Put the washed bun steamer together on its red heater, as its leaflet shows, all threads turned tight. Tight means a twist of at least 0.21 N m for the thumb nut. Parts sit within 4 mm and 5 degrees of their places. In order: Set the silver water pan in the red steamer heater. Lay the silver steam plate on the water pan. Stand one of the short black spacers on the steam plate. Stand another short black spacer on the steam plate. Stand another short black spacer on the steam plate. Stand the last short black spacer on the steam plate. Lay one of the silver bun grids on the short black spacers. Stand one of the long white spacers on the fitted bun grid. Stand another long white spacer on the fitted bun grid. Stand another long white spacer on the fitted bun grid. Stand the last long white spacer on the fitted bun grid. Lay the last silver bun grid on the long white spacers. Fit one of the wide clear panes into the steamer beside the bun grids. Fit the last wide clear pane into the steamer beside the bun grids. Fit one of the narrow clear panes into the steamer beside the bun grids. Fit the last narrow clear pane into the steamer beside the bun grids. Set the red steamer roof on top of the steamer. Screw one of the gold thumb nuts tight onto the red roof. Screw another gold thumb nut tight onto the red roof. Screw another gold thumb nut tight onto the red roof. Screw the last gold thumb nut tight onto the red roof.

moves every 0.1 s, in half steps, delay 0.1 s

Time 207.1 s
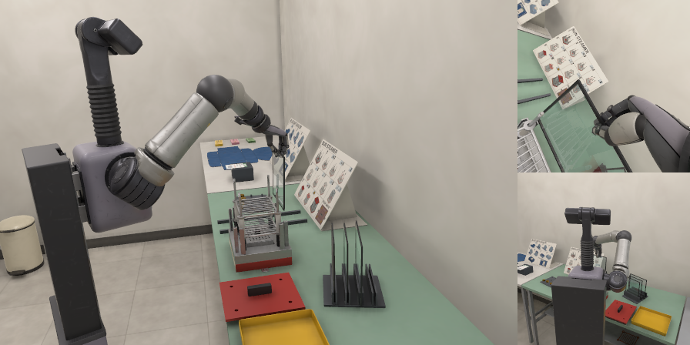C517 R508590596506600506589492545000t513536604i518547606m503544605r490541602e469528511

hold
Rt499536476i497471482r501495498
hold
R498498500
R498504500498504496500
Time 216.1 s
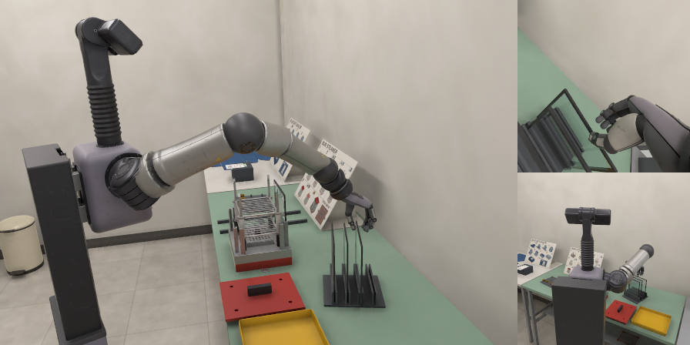C517 R560627524500600500600500506016t512525604i518554605m503554605r490554602e485547480

R498520502
R498530502
R498532502
R498530502
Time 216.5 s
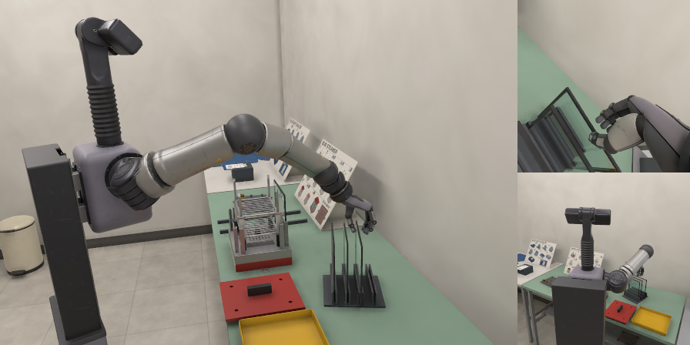C517 R560631525500600500600500506016t512525604i518554605m503554605r490554602e486549482

R498526502502500500500e508518502
hold
hold
R496502500
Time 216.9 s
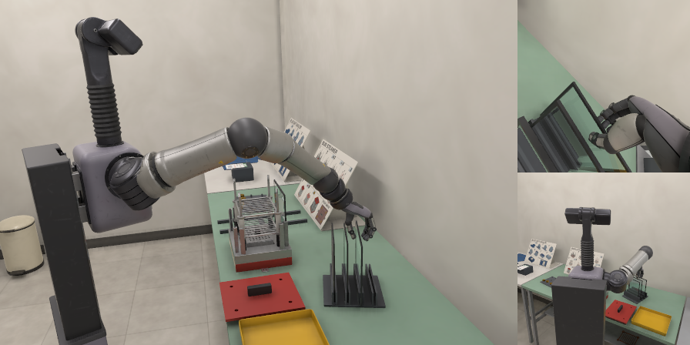C517 R560635525500600501600500506016t512525604i518554605m503554605r490554602e487551482

R496500500
hold
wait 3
Rt500504500i500496500m500495500r500494500
hold
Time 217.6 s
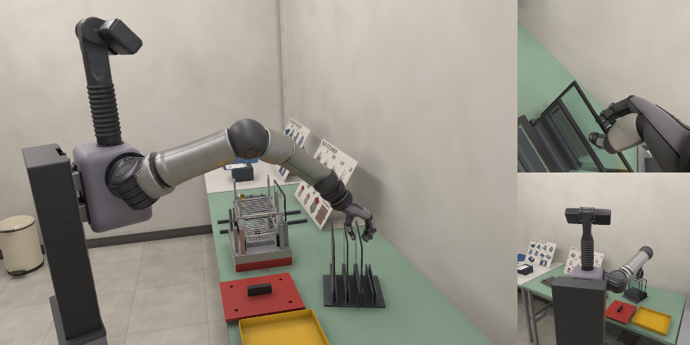C517 R560635525500600501600500506016t512525604i518553605m503554605r490554602e487551482

Ri500496500m500495500r500494500
Rt500504500i500495500m500495500r500494500
Rm500495500r500494500
Rt500503500i500495500m500495500r500494500
